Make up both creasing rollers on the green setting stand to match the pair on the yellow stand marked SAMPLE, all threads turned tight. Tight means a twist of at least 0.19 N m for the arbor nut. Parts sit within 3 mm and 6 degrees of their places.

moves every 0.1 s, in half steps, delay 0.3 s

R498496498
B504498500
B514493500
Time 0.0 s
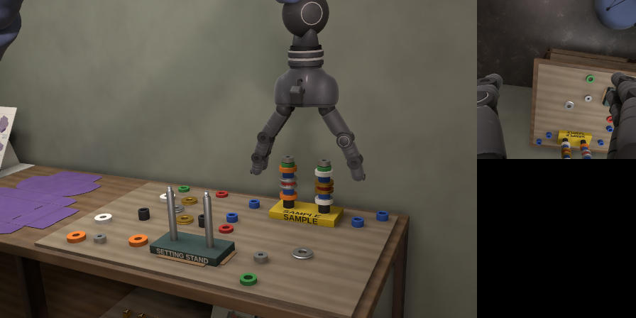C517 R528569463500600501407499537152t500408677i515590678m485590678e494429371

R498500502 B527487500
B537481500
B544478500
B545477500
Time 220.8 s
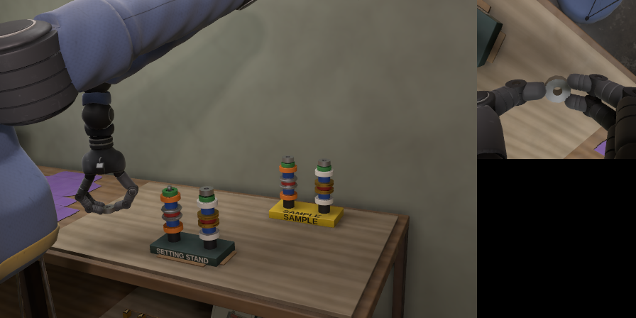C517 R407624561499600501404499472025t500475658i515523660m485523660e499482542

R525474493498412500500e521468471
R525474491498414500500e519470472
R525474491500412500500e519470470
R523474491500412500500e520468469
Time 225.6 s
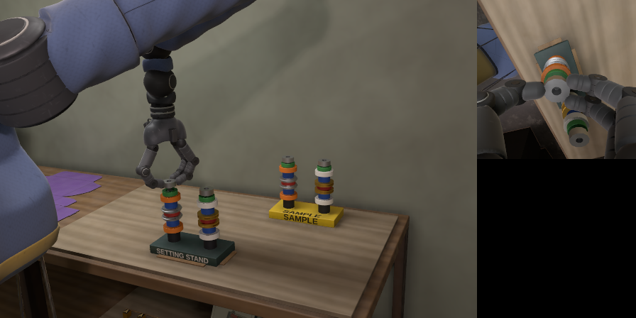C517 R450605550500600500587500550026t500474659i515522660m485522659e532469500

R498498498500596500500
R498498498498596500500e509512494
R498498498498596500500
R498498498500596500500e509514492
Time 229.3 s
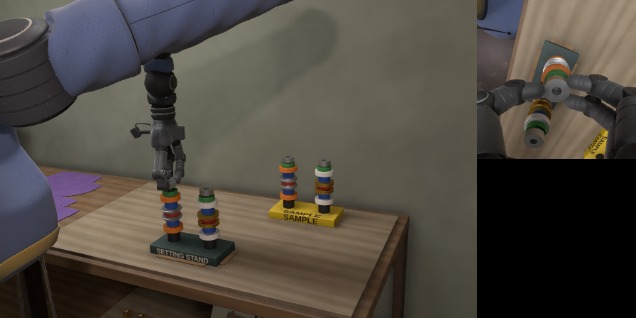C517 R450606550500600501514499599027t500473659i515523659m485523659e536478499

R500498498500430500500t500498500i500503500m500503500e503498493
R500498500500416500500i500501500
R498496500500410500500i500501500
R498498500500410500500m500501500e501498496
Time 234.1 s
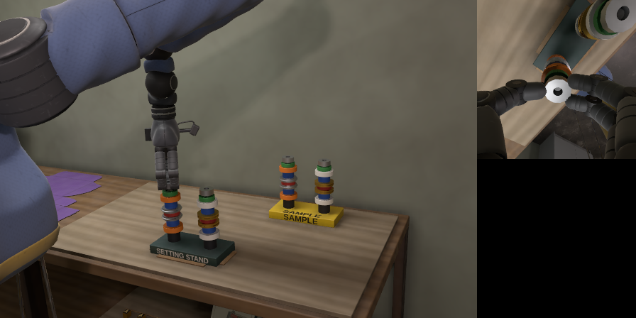C517 R450606550499600499495499400025t500475658i515523660m485523660e533471500

R498498498500592500500
R498498498500592498500
R498498498500590498500e507510495
R498498498500588498500
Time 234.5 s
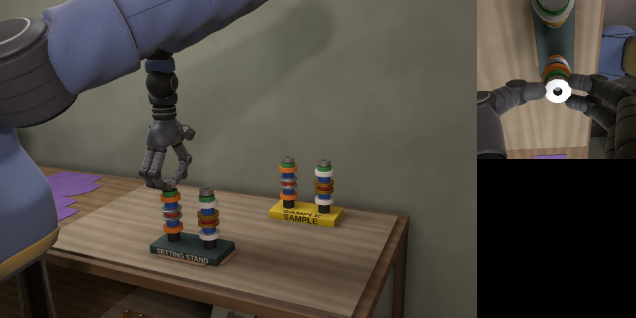C517 R451606550499600500433499426025t500475658i515523660m485523660e534473499

R498498498500590498500e511508492
R498498498500592498500
R498498498500592498500e509510494
R498498498500590498500
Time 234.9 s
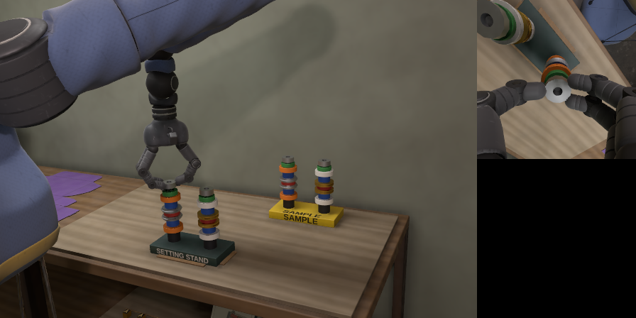C517 R451606550499600500401499485025t500475658i515523660m485523660e535475499

R498498498500592498500e505510497
R498498498500590498500
R498498498500590498500e505508497
R498498498500592500500
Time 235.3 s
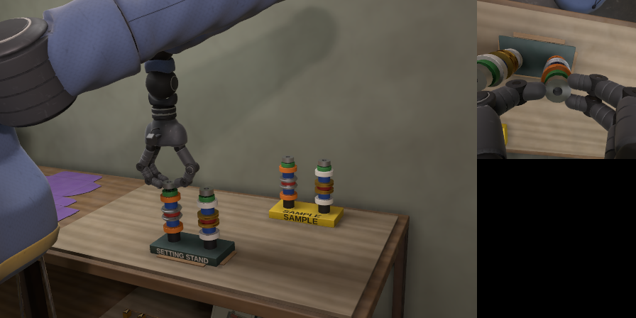C517 R451606550499600500415499552025t500475658i515523660m485523660e536477499

R497498496498592500500e505510495
R497498496498590498500
R496498499498574498500
R496498499500556500500t500508497i500491495m500491496e502508498
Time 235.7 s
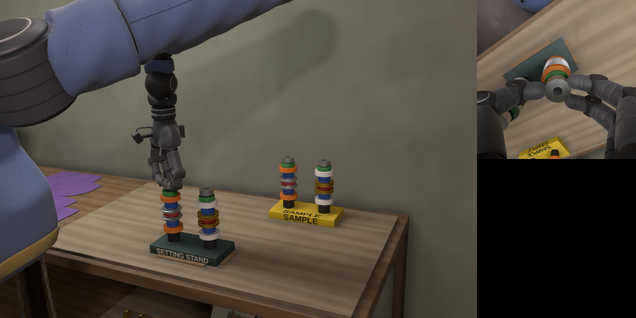C517 R451606550499600501467499594025t500475658i515523661m485523660e537478498

R498498498500532500500
Rm500492496
hold
hold
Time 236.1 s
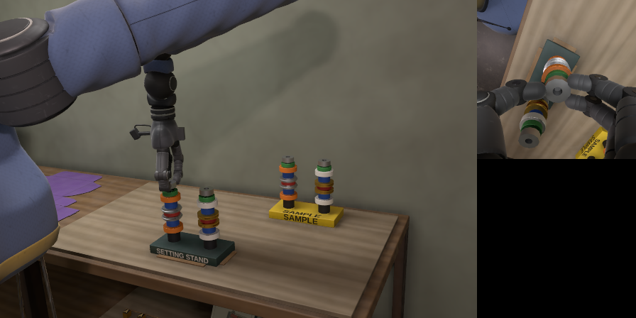C517 R450606550500600501510499600025t500475658i515523660m485523660e536479499

Rt500504498i500495497m500496498
Rt500501500i500499500m500500501
Rt500498500i500501500m500501500
R498498498500496500500t500497500i500503500m500503500
R498498498500476500500t500496500i500504500m500504500
R498498498500452500500i500504500m500504500e501500496
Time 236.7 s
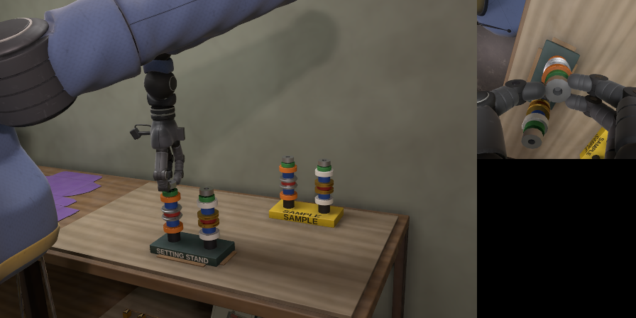C517 R450606550500600501510499600027t500474659i515524661m485524661e536479499

R498498498500432500500i500503500
R498496500500418500500e503496493
R498498500500412500500
R498498500500408500500e503496495
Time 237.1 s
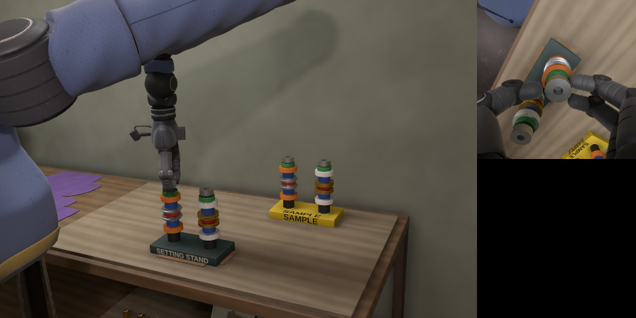C517 R451606550500600501477500597035t500470659i515528661m485528661e536478499

R498498498500410500500
R498498500500410500500e505494493
R498498500500408500500
R496496501502410500500
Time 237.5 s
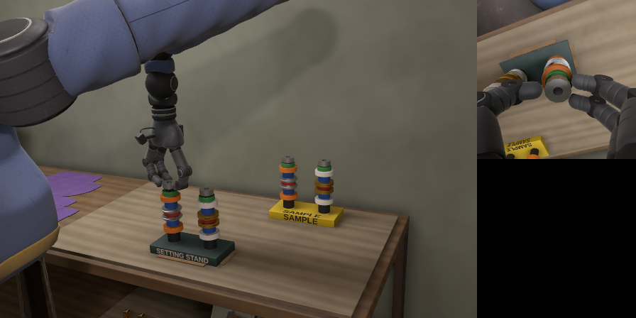C517 R451606550500600500421500562036t500470659i515529661m485528661e536477499

R496496501502412502500e501498494
R496498501500410500500
R496498501500410500500e500494498
R496498501500410500500
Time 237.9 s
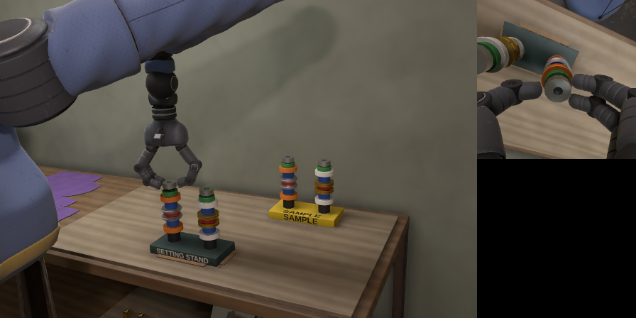C517 R451606550499600500400499497036t500470659i515529661m485528661e535476499

R496496501500410500500e500494498
R496496499500410500500
R496498499500408500500e500498500
R496498499500410502500e498496498
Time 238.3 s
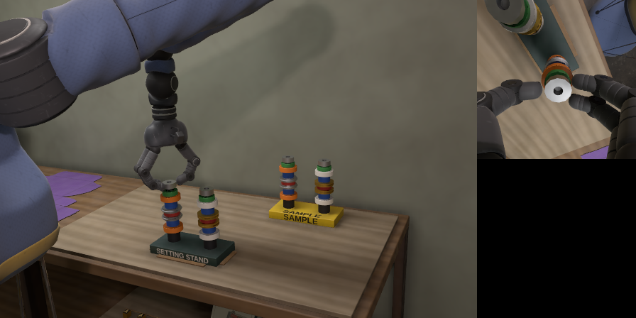C517 R451606551499600500424499435036t500470659i515529661m485528661e534474500

R496498499502410502500
R496498499502410500500e500494498
R496496499500408500500
R494496499500408500500e500492498
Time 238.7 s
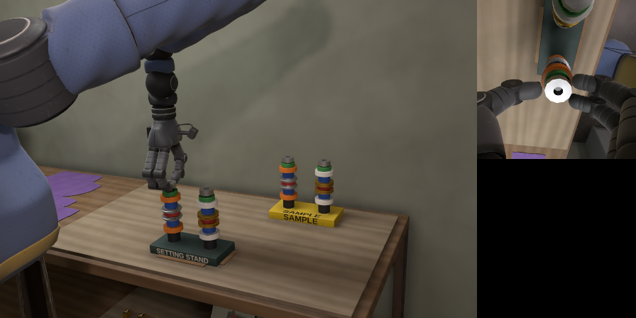C517 R450606551499600500483499402036t500470659i515529661m485528661e533472500

R495498497500410500500
R495498497500412500500e500494498
R495498497500410502500
R497496496502410502500e499496494
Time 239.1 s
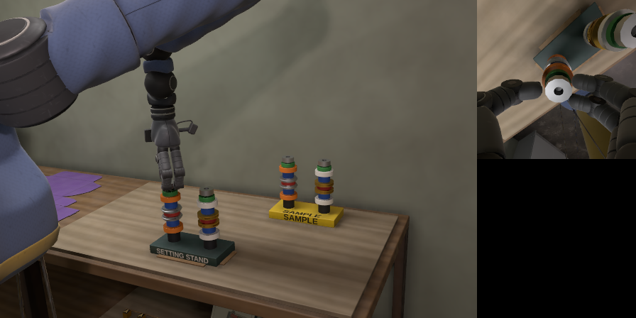C517 R450606551500600499550499413036t500470659i515529661m485528661e532470501

R497496496502410500500
R498496498500410500500
R498498498500410500500e501496496
R498498498500414500500t500506500i500495500m500495500
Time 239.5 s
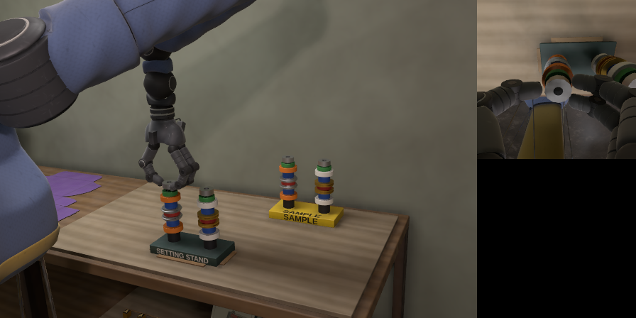C517 R450606550500600500593500464036t500470659i515529661m485528661e531468501

R497498496500424500500t500507500
R497498496500442500500i500494500m500494500e503498495
R498498498500468500500t500498500i500494500m500500499
R496498499500496500500t500502498i500496498m500496498
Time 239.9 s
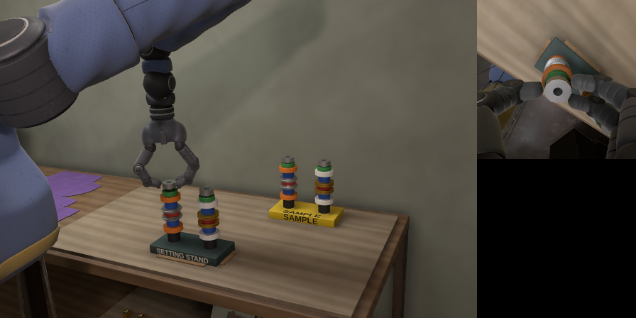C517 R450606550501600500596499527029t500474659i515525661m485525661e530467502

R496498499500524500500t500508495i500493496m500493496
R496498499500546500500t500510495m500492497
R496496499500568500500t500510495i500492495m500491496e507508495
R496496501500584500500t500508496i500494496m500492497
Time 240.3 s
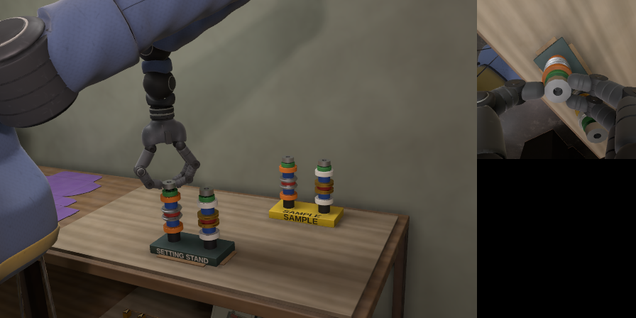C517 R450606550501600500594500533026t500475658i515523660m485523660e530467502

R496496501500590500500t500509496i500493496e505510495
R496496501500592498500i500492496m500490496
R496496501500592498500t500510495i500491496
R496496501502590500500e509514492
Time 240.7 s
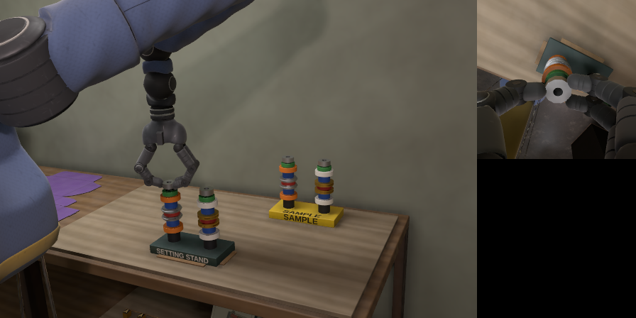C517 R450606550500600499597500476025t500475658i515523660m485523660e531468502

R498496500502590500500t500509496
R498496500500592500500e510510490
R498496500500590500500
R498496500500590498500
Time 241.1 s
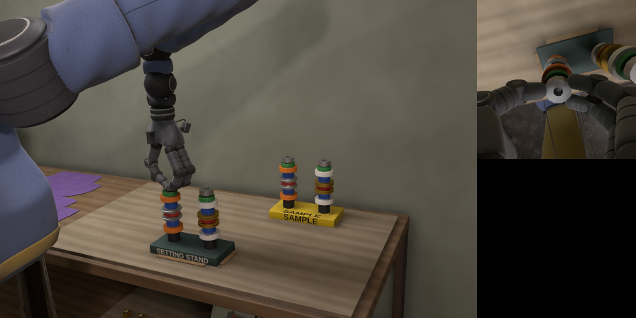C517 R450606550500600500559500420025t500476658i515523660m485524660e532470501

R498496500500592498500e509512494
R498496500500590498500
R498496498500592498500e509510492
R498496498500592498500
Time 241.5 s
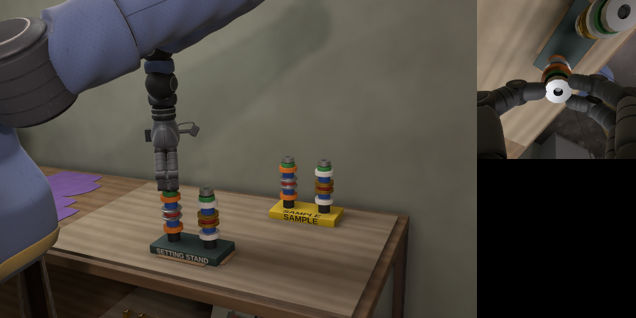C517 R450606551499600499495499400025t500476658i515523660m485524660e533472501

R498496498500592498500e511508492
R498496498500590500500
R498496498500590498500e509512494
R498496498500590498500t500508497i500492496m500491497e507508495
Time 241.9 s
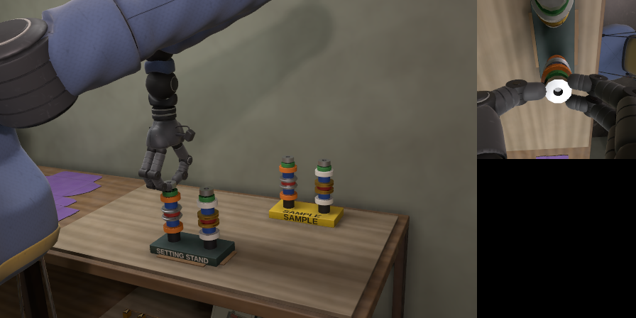C517 R451607550499600500432499426025t500476658i515523660m485523660e534474500

R498496498500592498500
R498496498500592500500e505508493
R498496498498590500500
R498496498498590500500
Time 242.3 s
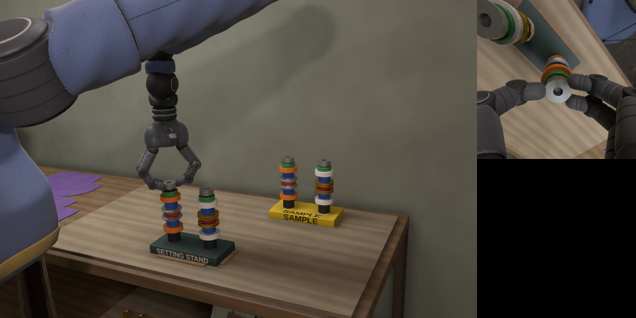C517 R451607550500600500401500487025t500475658i515523660m485523660e535476499

R498496498500590498500e505510497
R498496498500590498500
R496496499498590500500e505508495
R496496499498590500500
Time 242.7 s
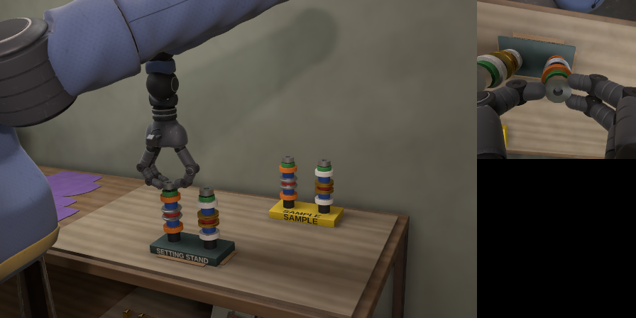C517 R451607550500600501415499552025t500475658i515523660m485523660e536477499

R497496496500590500500t500508496m500492496e503508495
R495496497500588500500i500493495
R496496499498576500500
R498496498498560500500e503506495
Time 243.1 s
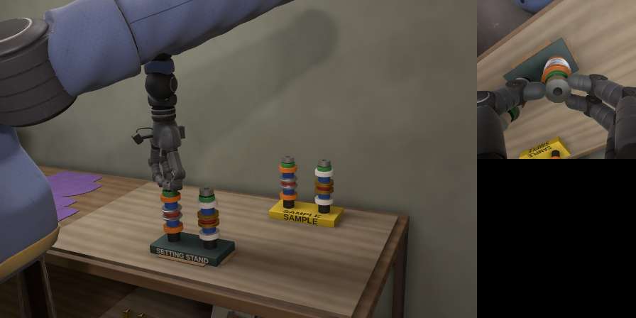C517 R451607550500600501467499594025t500475658i515523660m485523660e536478499

R498496498500534500500
hold
R498496498
Rt500505498i500494497m500494498
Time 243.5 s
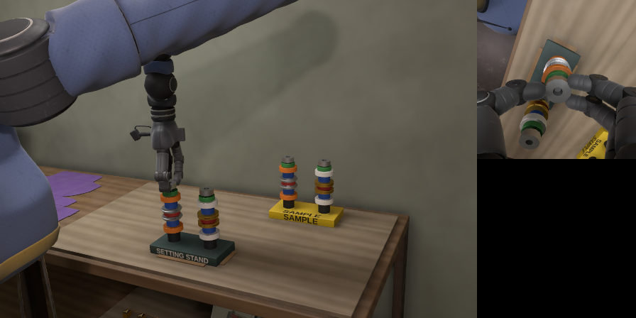C517 R450607550500600500511500599025t500475658i515523660m485523660e536479500

Rt500504498i500496497m500495498
Rt500502499i500498499m500498499
R498496498500498500500t500499500i500501500m500501500
Rt500498500i500502500m500502500
R498496498500494500500t500497500i500503500m500504500
R498498498500474500500t500497500i500503500
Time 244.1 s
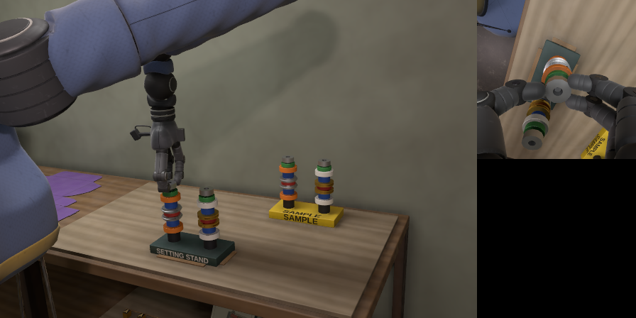C517 R450607550500600500510500599027t500474658i515524660m485524660e536479499

R498498498500452500500
R498498500500430500500i500502500e505498493
R498496500500416500500m500501500
R498496500500408500500e503496493
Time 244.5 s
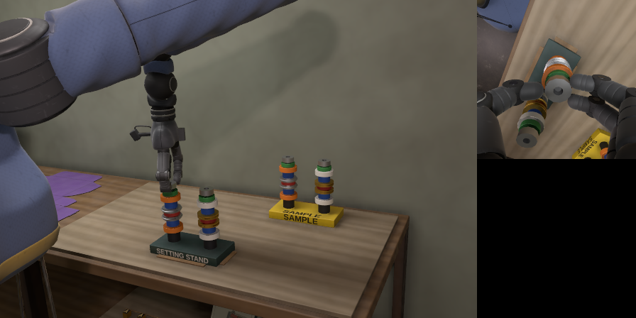C517 R451607550500600500491500600034t500471658i515527660m485527660e536479499

R498498498500408500500
R498498498500410500500e505494493
R498498500500408502500
R498498502500408500500e503494495
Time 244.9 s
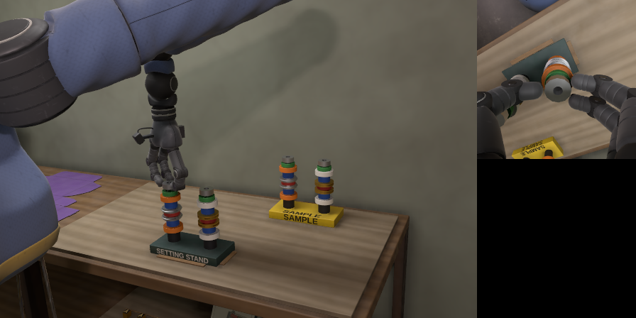C517 R451606550500600500431500572035t500470658i515528660m485528660e536478499

R496498501502408500500
R496496501502406500500e501496496
R496498501500404500500
R496498501500404500500e500494498
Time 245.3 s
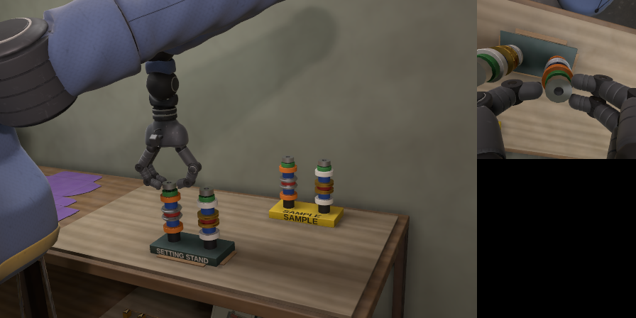C517 R451607550500600500401500512035t500470658i515528660m485528660e535476499

R496498501500404500500
R496496499500404500500e500494498
R496496499500406500500
R496496499500404502500e499494496
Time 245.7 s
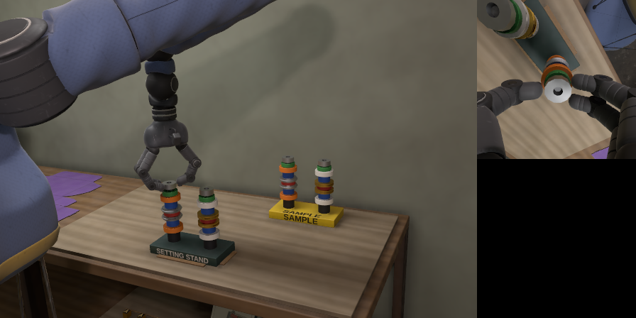C517 R451607551500600500419500442035t500470658i515528660m485528660e534474500

R496498499500404502500
R496498499502406500500e500494498
R496498499502404500500
R494496499500404500500e498494500
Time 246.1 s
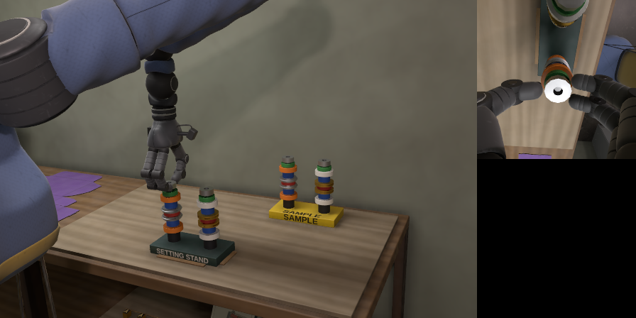C517 R450606551499600499478499402035t500470658i515528660m485528660e533473500

R496498499500402500500
R496498499500404500500e500492498
R495498497500406502500
R495496497500404502500e499494496
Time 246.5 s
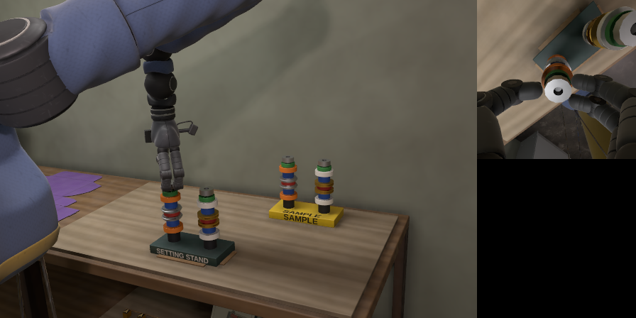C517 R450606551500600499549499413035t500470658i515528660m485528660e532471501

R497498496502404500500
R497498496502402500500e499492496
R497496496500402500500t500501500i500499499m500499500
R498496498500414500500t500505500i500495499m500495500
